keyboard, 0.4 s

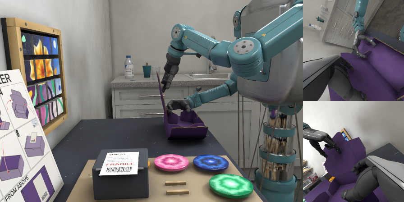R 119 254 1106, 1 16 -99, -99 -12 -3, 61, tips 17 9 124, 21 84 125, 4 85 125. L 54 138 1016, -33 89 -32, 15 -29 -95, 52, tips 15 -1 125, 16 -92 125, 6 -44 74. Base. Camera 322, 0 18 98, 100 2 0

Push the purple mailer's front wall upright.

R> x1 thumb -1 0 0 L> a43 f12 s1 l7
